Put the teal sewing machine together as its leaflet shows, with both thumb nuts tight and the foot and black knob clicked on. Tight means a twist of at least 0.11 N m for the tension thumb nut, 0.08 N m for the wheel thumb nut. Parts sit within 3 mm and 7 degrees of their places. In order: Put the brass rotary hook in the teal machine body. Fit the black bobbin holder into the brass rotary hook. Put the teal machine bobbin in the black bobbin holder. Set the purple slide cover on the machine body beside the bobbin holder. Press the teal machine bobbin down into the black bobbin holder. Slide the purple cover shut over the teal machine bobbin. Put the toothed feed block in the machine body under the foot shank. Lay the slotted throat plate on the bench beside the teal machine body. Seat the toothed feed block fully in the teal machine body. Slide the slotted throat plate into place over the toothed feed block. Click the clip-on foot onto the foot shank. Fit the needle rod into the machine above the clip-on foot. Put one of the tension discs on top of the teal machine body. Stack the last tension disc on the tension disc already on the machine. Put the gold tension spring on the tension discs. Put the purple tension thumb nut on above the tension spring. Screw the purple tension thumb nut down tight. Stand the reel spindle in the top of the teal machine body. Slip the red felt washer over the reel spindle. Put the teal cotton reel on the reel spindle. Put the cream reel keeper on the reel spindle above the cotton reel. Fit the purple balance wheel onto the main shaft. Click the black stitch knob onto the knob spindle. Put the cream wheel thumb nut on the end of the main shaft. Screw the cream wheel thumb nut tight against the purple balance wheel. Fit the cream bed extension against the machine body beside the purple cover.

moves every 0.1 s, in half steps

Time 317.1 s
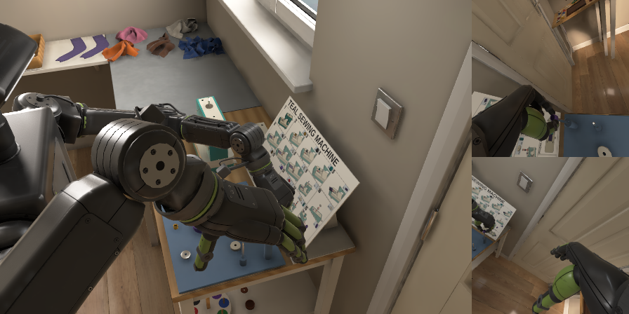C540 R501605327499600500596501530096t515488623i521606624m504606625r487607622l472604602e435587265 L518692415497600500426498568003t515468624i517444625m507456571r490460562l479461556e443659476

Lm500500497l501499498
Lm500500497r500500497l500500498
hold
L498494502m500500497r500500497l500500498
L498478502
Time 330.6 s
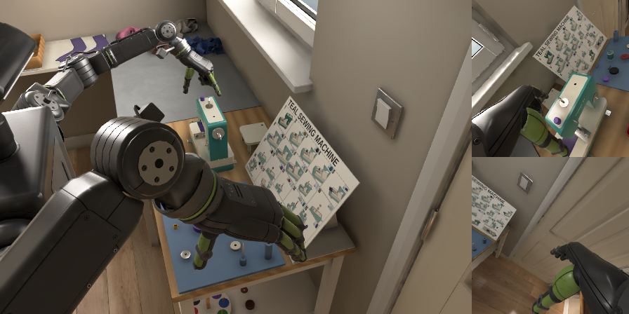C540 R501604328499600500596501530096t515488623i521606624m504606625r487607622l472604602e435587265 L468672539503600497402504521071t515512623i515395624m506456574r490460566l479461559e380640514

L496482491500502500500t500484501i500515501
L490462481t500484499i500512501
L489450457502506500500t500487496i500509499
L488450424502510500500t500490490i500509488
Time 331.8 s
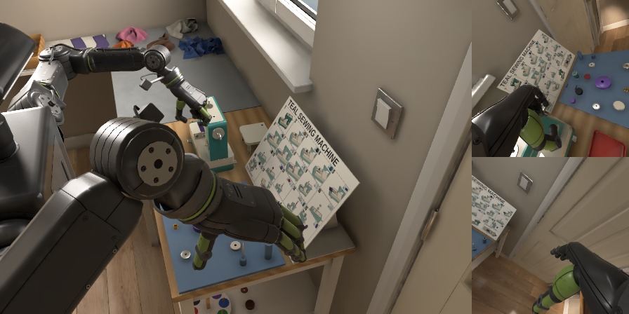C540 R500604327499600500596501530096t515488623i521606624m504606625r487607622l472604602e435587265 L464677494500600500407500537024t516480606i516426607m506456574r490460566l479461559e368633513

L497580428500508500500t500501500i500501500
L498584434500508500500t500499500i500502499e515530499
L497588440500506500500t500501500i500499500
L497590446500506500500t500499500i500501500
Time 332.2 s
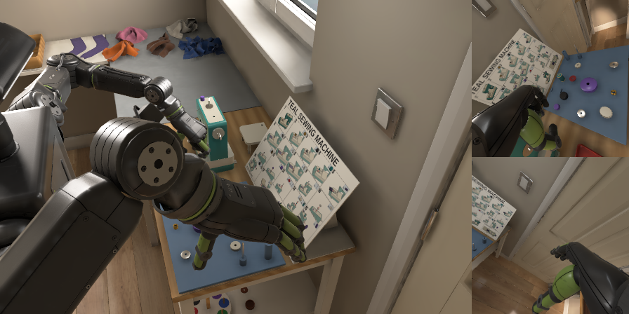C540 R500604327499600500596501530096t515488623i521606624m504606625r487607622l472604602e435587265 L464696479500600500409500542023t516480606i517428607m506456574r490460566l479461559e371639513

L498594453500506500500t500497499i500504499m500500498r500500498l500499498
L498594461502506500500t501496499i501505499m500500497r500500497l501500497
L498582471t500500501i500499500m500500501r500500501l500500501
L499560484t500501501l500500502
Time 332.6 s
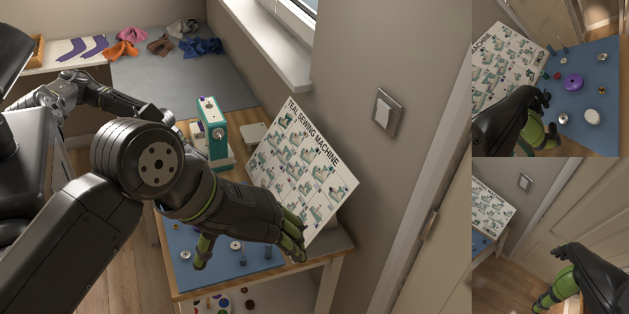C540 R500604327499600500596501530096t515488623i521606624m504606625r487607622l472604602e435587265 L463714470499600500411499546018t517477605i517431606m506456572r490460563l479461557e375651511

L499534494t500502501i499496501r500500502l500500502
L498512500
L498500502
hold
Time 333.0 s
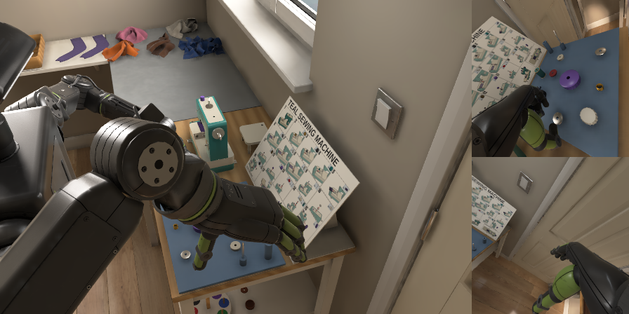C540 R500604327499600500596501530096t515488623i521606624m504606625r487607622l472604602e435587265 L463720469499600500411499546022t517479607i517427607m506456575r490460566l479461559e375654510

hold
L500498500500502500500
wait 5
L500498500
hold
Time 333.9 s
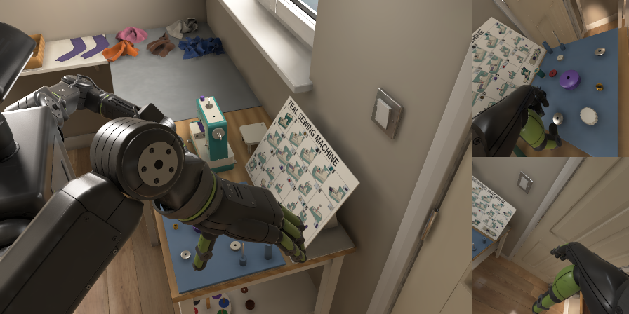C540 R500604327499600500596501530096t515488623i521606624m504606625r487607622l472604602e435587265 L463720469499600500412499547022t517479607i517427607m506456575r490460566l479461559e375654510

hold
L500520502
L500538502498498498500
L498540502
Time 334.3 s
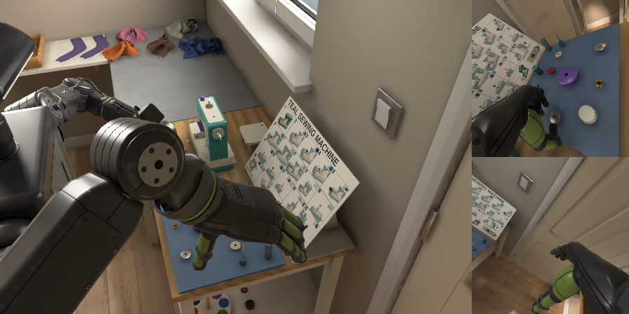C540 R500605327499600500596501530096t515488623i521606624m504606625r487607622l472604602e435587265 L464724470500600500411500546022t517479607i517427607m506456575r490460566l479461559e375656509

L498530500
L498516500
hold
hold
L500498500t501495500i501505500
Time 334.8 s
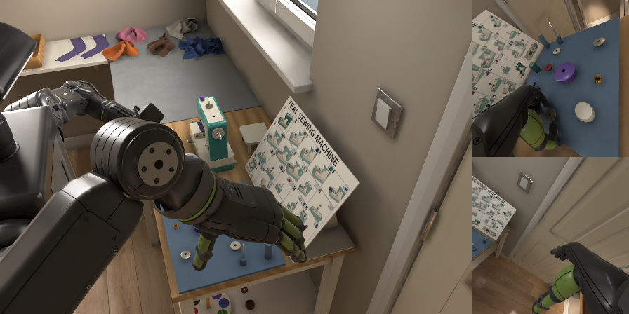C540 R500604327499600500596501530096t515488623i521606624m504606625r487607622l472604602e435587265 L463729470500600500411501546022t517479607i517427607m506456575r490460566l479461559e375658508

hold
hold
Li500505500
Lt500499500
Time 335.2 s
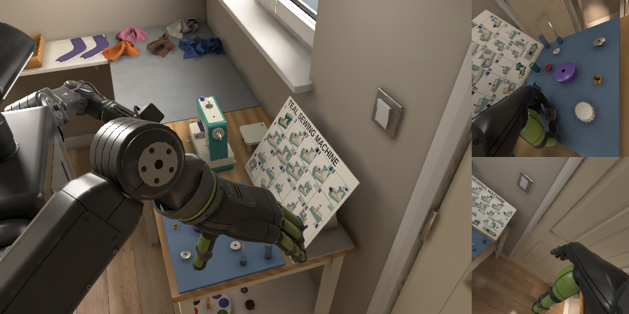C540 R500604327499600500596501530096t515488623i521606624m504606625r487607622l472604602e435587265 L463729470500600500411501546015t518474607i517433607m506456575r490460566l479461559e375658508

Lt500498500i500505501
Lt500497500i500500501
Li500499500
Lt500497498i501504497m500500499
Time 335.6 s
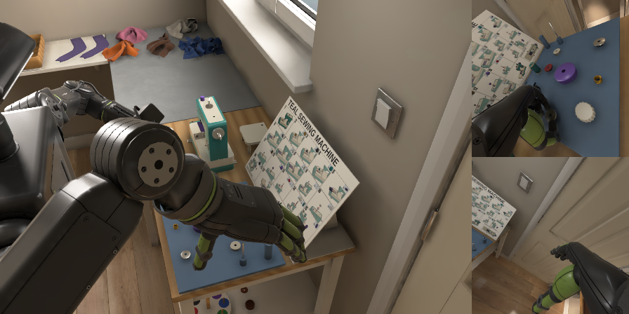C540 R500604327499600500596501530096t515488623i521606624m504606625r487607622l472604602e435587265 L463729470500600500411501546012t517473607i517434609m506456575r490460566l479461559e375658508

Lt501493496i502510495m500500497r500500497l500500497
Lt501490495i502513494l501500497
Lm500500497
Lt501488495m500500497r500500497l501499497
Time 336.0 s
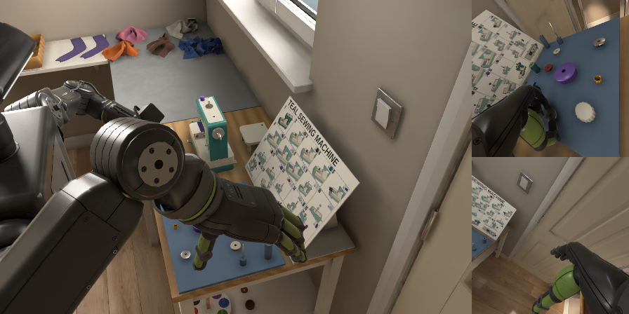C540 R500604327499600500596501530096t515488623i521606624m504606625r487607622l472604602e435587265 L463729470500600500411501546012t518473607i518435607m506456572r491460563l479461557e375658508

Li502512495m500500497
Lm500500497r500500497
L500496500m500500497r499500497l500500498
L500480500
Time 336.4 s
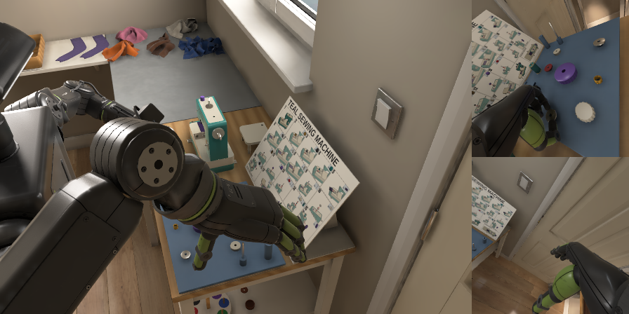C540 R500604327499600500596501530096t515488623i521606624m504606625r487607622l472604602e435587265 L463728470500600500411500546012t518473607i518435608m507456568r491460560l479460554e375657508

L500458502m500500497r500499497l500500498
L491434512
L483416523m500500497l500499498
L480406537
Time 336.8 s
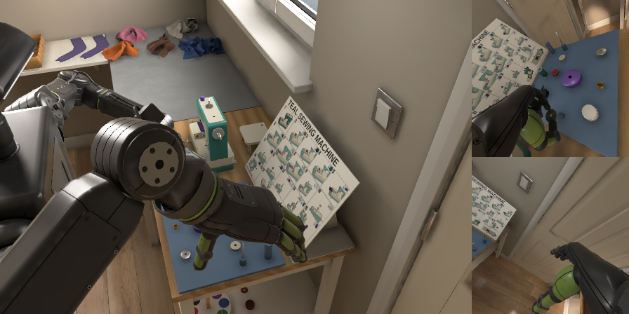C540 R501605327499600500596501530096t515488623i521606624m504606625r487607622l472604602e435587265 L462715472501600500411501546012t518473607i518435608m507456565r491459557l479460552e372649511

L480408545500500500500m500499498r499499499
L484412554
L487416561
L494418566r500498499l500499500
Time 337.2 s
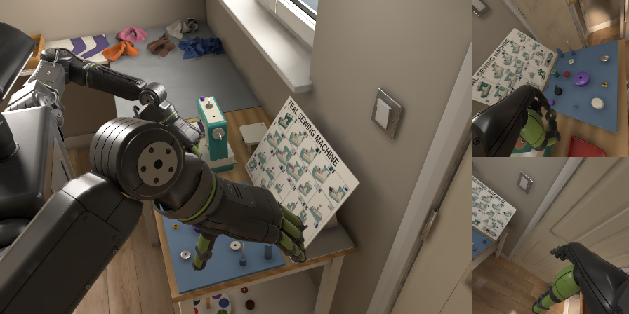C540 R500604327499600500596501530096t515488623i521606624m504606625r487607622l472604602e435587265 L458696484501600500411501546012t518473607i518435608m507455563r490458556l478459551e366632513

L497422569
L505424573
L510428576
L516432577
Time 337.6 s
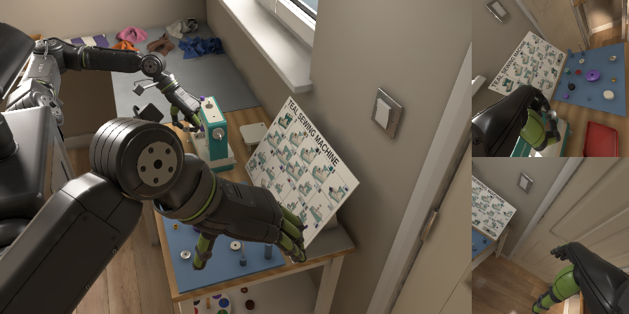C540 R500604327499600500596500530096t515488623i521606624m504606625r487607622l472604602e435587265 L459680500501600500411501546012t518473607i518435608m507455563r490457556l478458551e364627513

L522436580
L529444582
L535454583
L543474583502498500500
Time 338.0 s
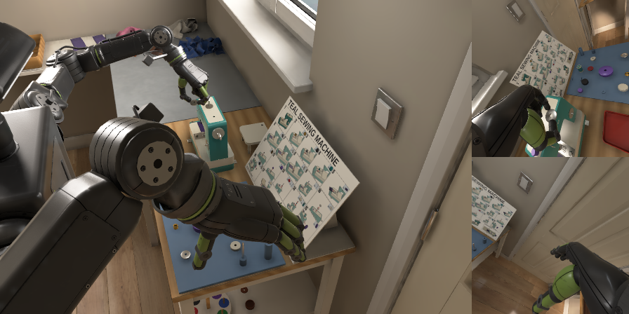C540 R500604328499600500596500530096t515488623i521606624m504606625r487607622l472604602e435587265 L465668518501600499411501546012t518473607i518435608m507455563r490457556l478458551e375637514

L549494576
L542516552
L527528526
L510522508
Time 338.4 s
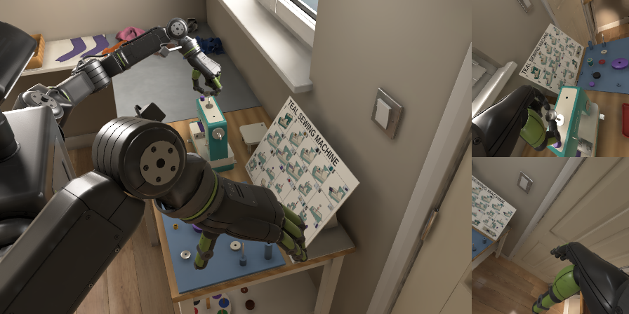C540 R501605328499600500596501530096t515488623i521606624m504606625r487607622l472604602e435587265 L473669530501600499411501545012t518473607i518435608m507455563r490457556l478458551e389643513

L502506500502500500500
hold
hold
hold
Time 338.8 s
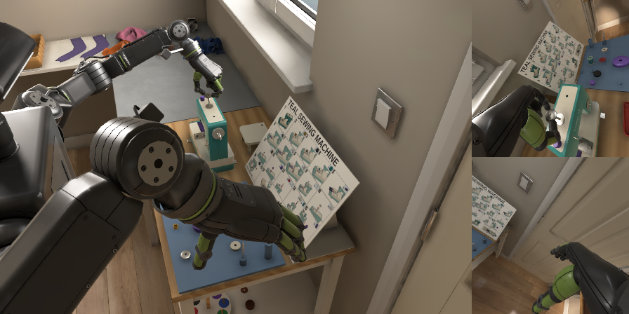C540 R500604328499600500596501530096t515488623i521606624m504606625r487607622l472604602e435587265 L474671530500600500411500545012t518473607i518435608m507455563r490457556l478458551e390643513

hold
hold
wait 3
L497496497
hold
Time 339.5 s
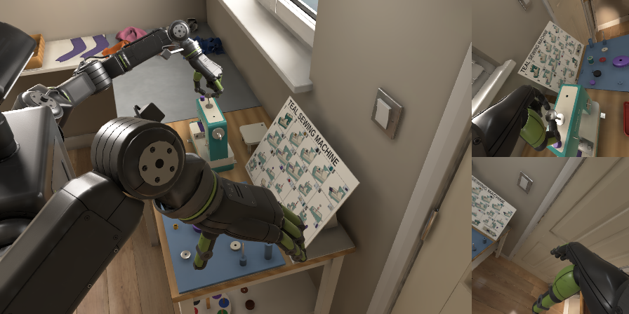C540 R501604328499600500596501530096t515488623i521606624m504606625r487607622l472604602e435587265 L474671530500600500411500545012t518473607i518435608m507455563r490457556l478458551e390643513

hold
hold
L498498500498500502500
L500500500491500504500
L500500500487500505500
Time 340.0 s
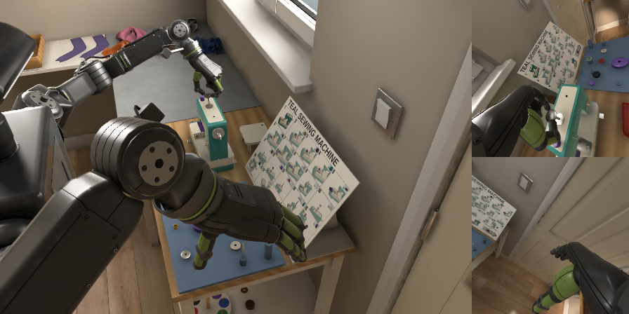C540 R500604328499600500596501530096t515488623i521606624m504606625r487607622l472604602e435587265 L474671530499600497411500545012t518473607i518435608m507455563r490457556l478458551e391643513

L500500500487500505500
L500502500486500507500
L498500500486500507500
L498500500488500508500
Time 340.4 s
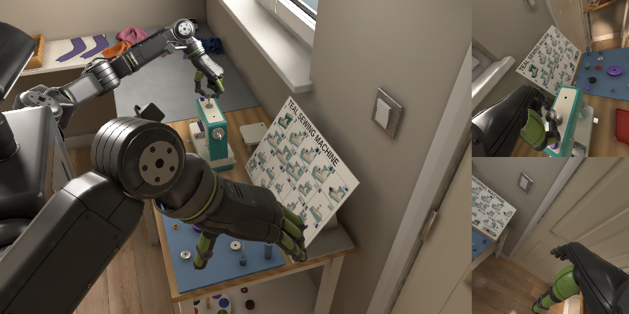C540 R501604328499600500596501530096t515488623i521606624m504606625r487607622l472604602e435587265 L474672530494599486411501545012t518473607i518435608m507455563r490457556l478458551e397643512

L498500500488500508500
L500500500491500504500
L500500500496500501500
L498500498
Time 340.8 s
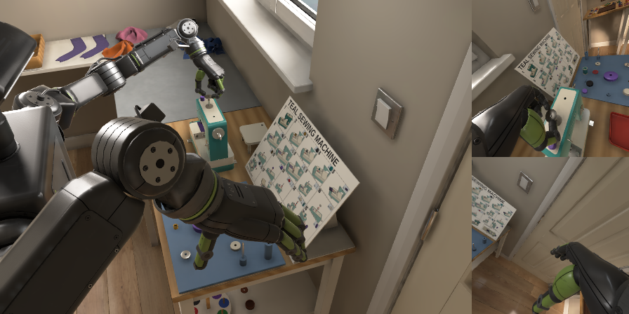C540 R501605328499600500596501530096t515488623i521606624m504606625r487607622l472604602e435587265 L474672530490597480411501545012t518473607i518435608m507455563r490457556l478458551e401643511

L497502497
hold
L498500500500500500500t499488494
L500500500
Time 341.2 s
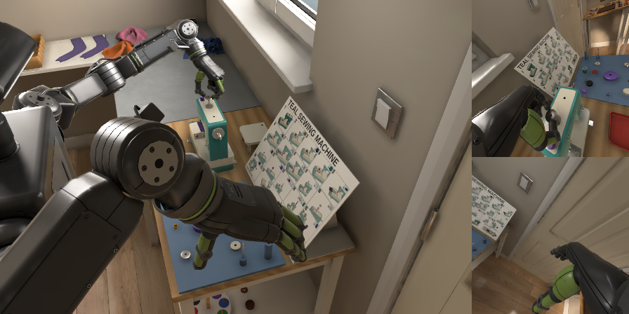C540 R501604328499600500596501530096t515488623i521606624m504606625r487607622l472604602e435587265 L474673530490597480411501545012t518472607i517435608m507455563r490457556l478458551e400643511

L500502498
L498502498
hold
L498500500
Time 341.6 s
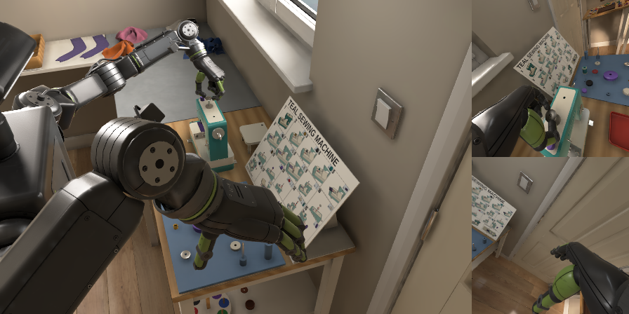C540 R501604328499600500596501530096t515488623i521606624m504606625r487607622l472604602e435587265 L474674530490597480411500545012t517472607i517435608m507455563r490457556l478458551e400644511

L498502500
L498504500
L498506500
L498508500
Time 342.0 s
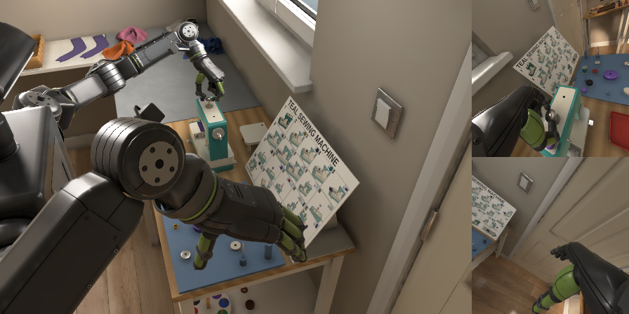C540 R501605327499600500596501530096t515488623i521606624m504606625r487607622l472604602e435587265 L474675530490597480411500545012t517472607i517435608m507455563r490457556l478458551e400644511

L498508500
L498508500
L498508500
L498508500
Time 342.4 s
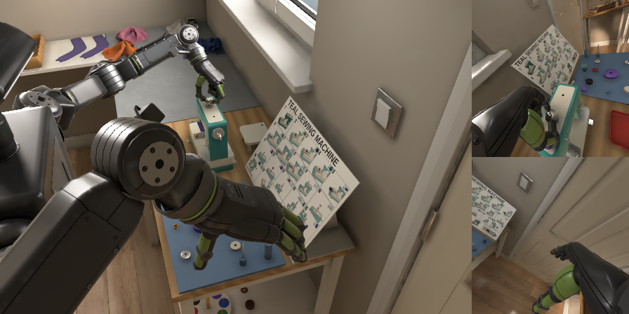C540 R501605327499600500596501530096t515488623i521606624m504606625r487607622l472604602e435587265 L474677530490597480411500545012t517472607i517435608m507455563r490457556l478458551e400645511

L498508500
L498508500
L498508500
L498508500
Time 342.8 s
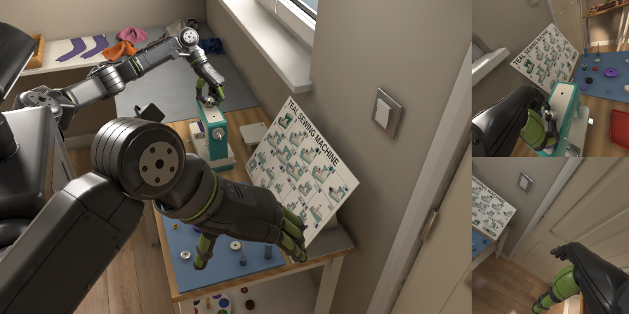C540 R501605327499600500596501530096t515488623i521606624m504606625r487607622l472604602e435587265 L474680530490597480411500545012t517472607i517435608m507455563r490457556l478458551e400646511

L498508500
hold
L498498500
hold
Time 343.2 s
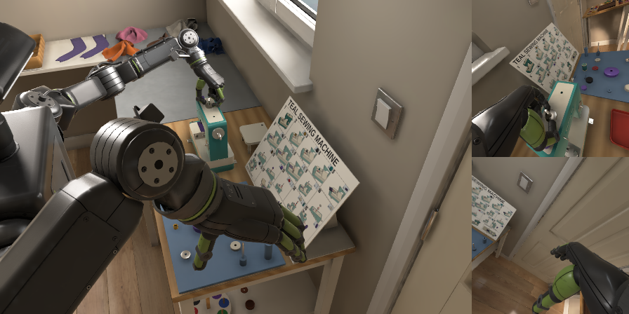C540 R501605327499600500596501530096t515488623i521606624m504606625r487607622l472604602e435587265 L474680530490597480411501545012t517472607i517435608m507455563r490457556l478458551e400646511

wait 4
Lt500493497i501508497
Lt500499500i500501500
Lt500502500i500498500
Lt500505501i500496500
L500498498t499508500i499491500m500500502r500501501l500501501
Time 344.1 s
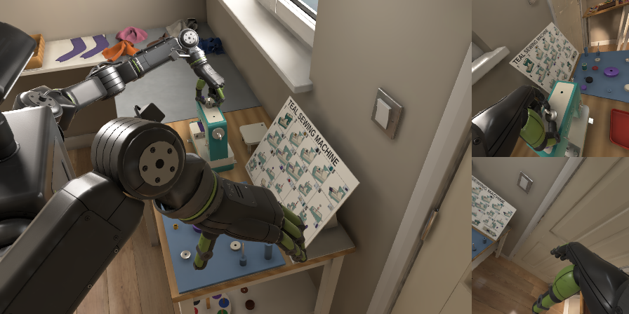C540 R501605328499600500596501530096t515488623i521606624m504606625r487607622l472604602e435587265 L474681530490597480411500545016t517475607i517433608m507455563r490457556l478458551e400646511

Lt499506500m500501506r500501502l500500503
L498496498i499496499r500502506l501502505
Lt500500499m500500506r500501504l500501503
L497490497m500500506r500502507l501502505
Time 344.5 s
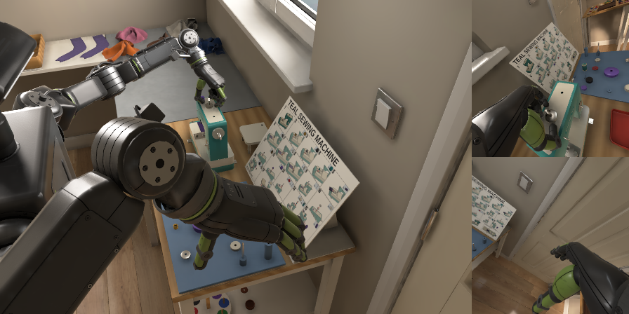C540 R501605328499600500596501530096t515488623i521606624m504606625r487607622l472604602e435587265 L474680530490597480411500545023t516480607i517427607m507456569r490459560l478460555e400646511

L493472494
L490460479502502498500r500501504l501501503
L486460444503510497500r500500502l500500502
L484472413505514497500m500500501
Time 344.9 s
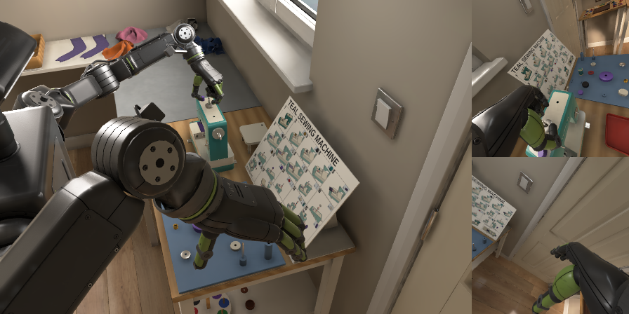C540 R501604328499600500596501530096t515488623i521606624m504606625r487607622l472604602e435587265 L472673522491598482413501549022t516479606i517427607m507456574r490460565l479461559e395646512

L483488398505514497500
L486502393503514497500
L488510393503514497500
L488516393503514497500
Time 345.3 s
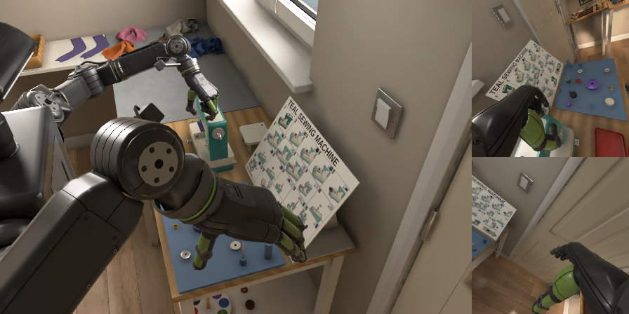C540 R501604327499600500596501530096t515488623i521606624m504606625r487607622l472604602e435587265 L469674500492599487419501558022t516479606i517427607m506456574r490460566l478461560e385647512

L490520396503514497500e475500501
L489524397501512496500e484504499
L489528397501512496500e493512496
L489530397503512497500
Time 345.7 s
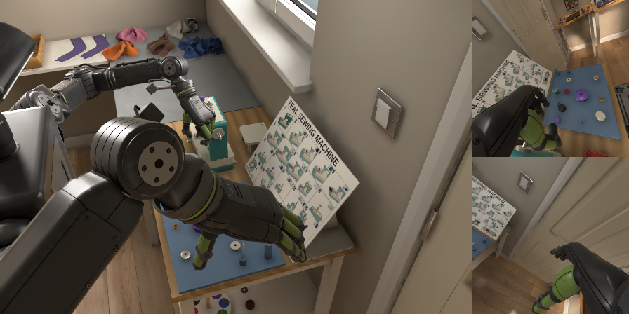C540 R500604327499600500596501530096t515488623i521606624m504606625r487607622l472604602e435587265 L467679480493599489424502565022t516479606i517427607m506456574r490460566l478461560e382648512

L489532401503512497500
L490534402503512497500
L490538404503510497500
L490540406503510497500
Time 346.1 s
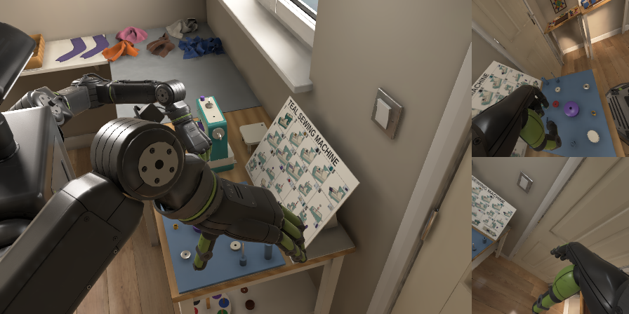C540 R501605327499600500596501530096t515488623i521606624m504606625r487607622l472604602e435587265 L465688456495600493430501572022t516479606i517427607m506456574r490460566l478461560e385654510

L490542406503512497500
L489546408503512495500
L491548410503512495500
L490552412503512497500
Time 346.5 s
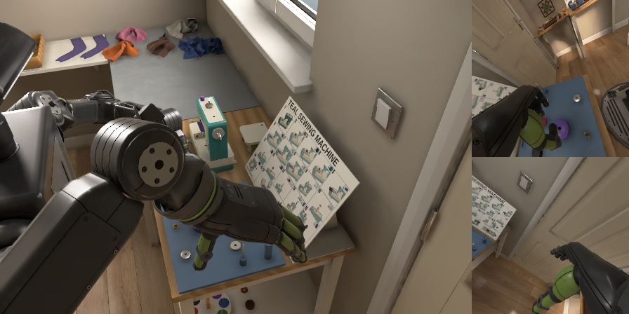C540 R501605327499600500596501530096t515488623i521606624m504606625r487607622l472604602e435587265 L463699436497600496437501578022t516479606i517427607m506456574r490460566l478461560e392665504

L490556414503512497500
L491560420503512497500
L491566427503512497500
L492566441503510497500
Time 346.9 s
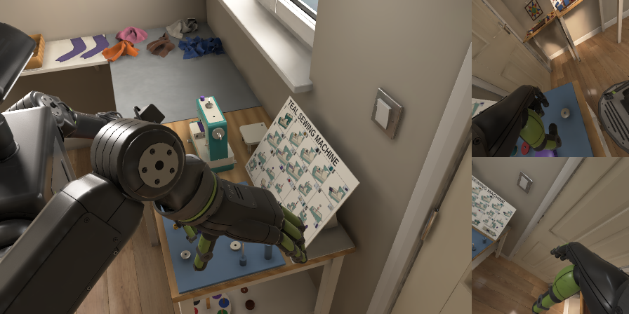C540 R501605327499600500596501530096t515488623i521606624m504606625r487607622l472604602e435587265 L462711421499600498444501583022t516479606i517427607m506456574r490460566l478461560e398677495

L495556464503506497500
L497540485
L497520497
hold
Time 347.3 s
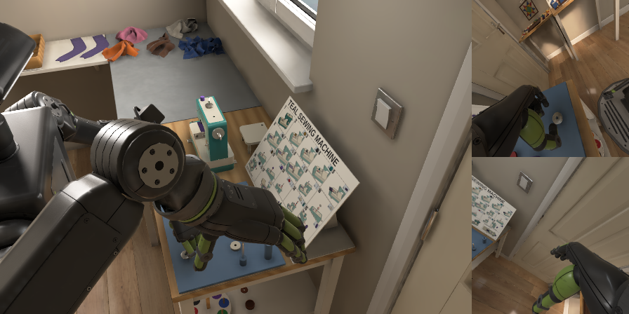C540 R501605327499600500596501530096t515488623i521606624m504606625r487607622l472604602e435587265 L461720415500600500446500584022t516479606i517427607m506456574r490460566l478461560e398681491

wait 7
L500498502
L500500502
L500500502
hold
hold
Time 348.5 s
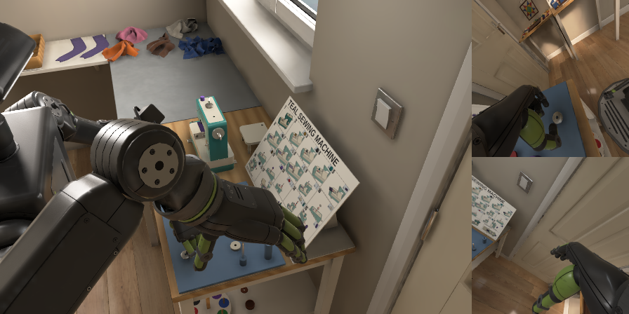C540 R501605327499600500596501530096t515488623i521606624m504606625r487607622l472604602e435587265 L461720416500600500446500584022t516479606i517427607m506456574r490460566l478461560e398681491

L500518502500502500500
L500536502
L498538500
L498528500
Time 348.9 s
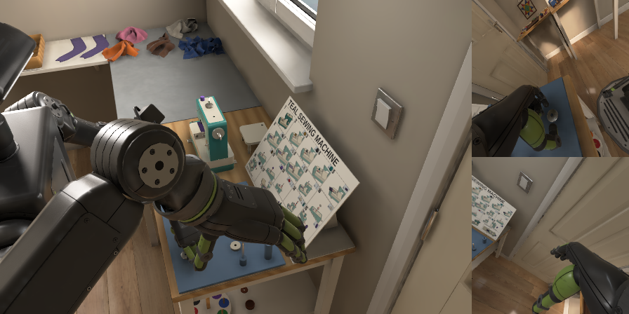C540 R501605327499600500596501530096t515488623i521606624m504606625r487607622l472604602e435587265 L461727416500600500447500585022t516479606i517427607m506456574r490460566l478461560e396683490

L498514502
hold
hold
Lt501495500i501505500
hold
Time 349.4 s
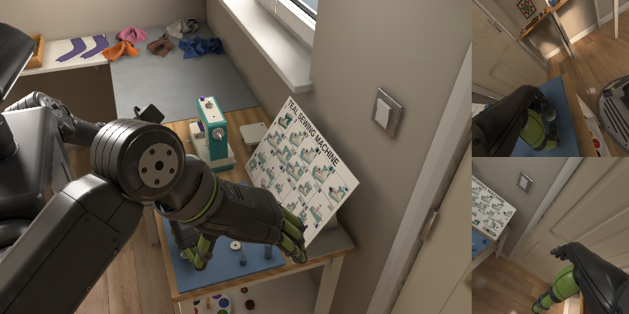C540 R501605327499600500596501530096t515488623i521606624m504606625r487607622l472604602e435587265 L461728416500600500447500585021t516479606i517428607m506456574r490460566l478461560e396683490

L500500500
Lt500498500i500505500
Lt500499500
Lt500498500i500504500
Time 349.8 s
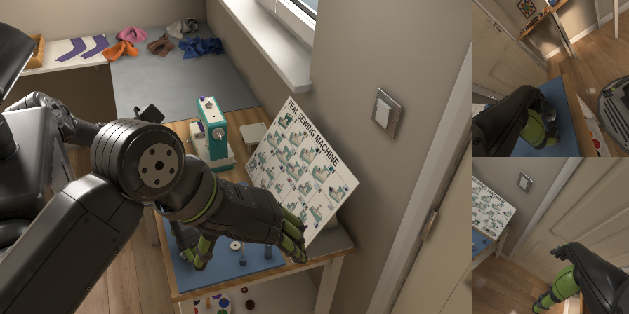C540 R501605327499600500596501530096t515488623i521606624m504606625r487607622l472604602e435587265 L461728416500600500447500585014t517474606i517434608m507456574r490460566l478461560e396683489

Lt500497500i500499500
Lt501496500
Lt501500500i500501500
Lt500498499i501506499m500500499r500500499l501500499
